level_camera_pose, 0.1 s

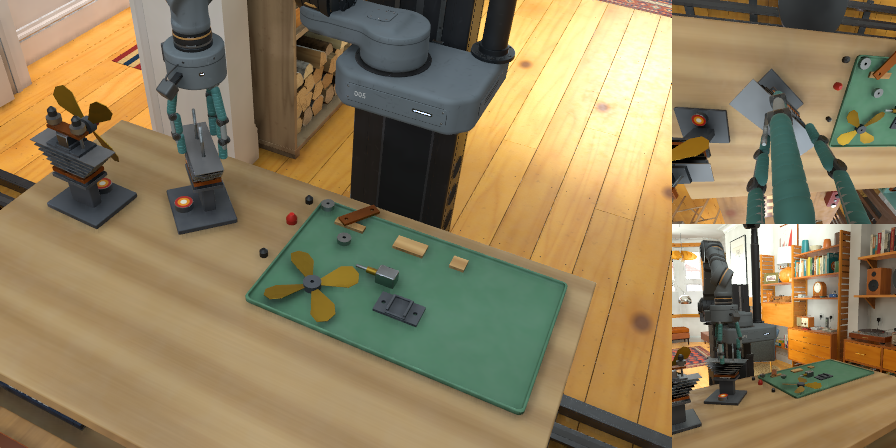R -217 745 1041, 1 100 0, 94 -1 34, 73. Base. Camera 899, 2 67 74, 100 -3 0
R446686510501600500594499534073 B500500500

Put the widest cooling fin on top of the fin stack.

R446686510501600500594499534088
